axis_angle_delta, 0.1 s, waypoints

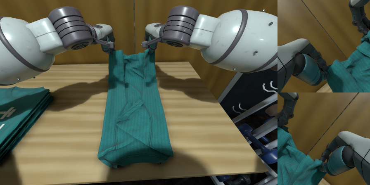R 807 -92 197, 48 0 -88, 86 20 47, 0, tips 22 52 153, 30 72 154, 6 65 156. L 807 109 196, 47 -2 -88, -86 21 -46, 0, tips 22 -51 152, 30 -70 155, 6 -67 153. Base. Head -3 44. Camera 260 -4 431, 72 -4 -70, -5 -100 0

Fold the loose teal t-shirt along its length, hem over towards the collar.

right position: -1.7 0.0 1.5; rotation: -0.41 -0.90 0.14 0.3; thumb: 0.1 1.4 -0.5; index: 0.0 -0.7 -0.2; middle: 0.1 -0.7 -0.3
left position: -1.7 -0.1 1.5; rotation: 0.04 -1.00 0.00 3.5; thumb: 0.0 -0.9 -0.3; index: -0.1 0.8 -0.3; middle: -0.1 0.0 0.0
base: 0.0 0.0 0.0
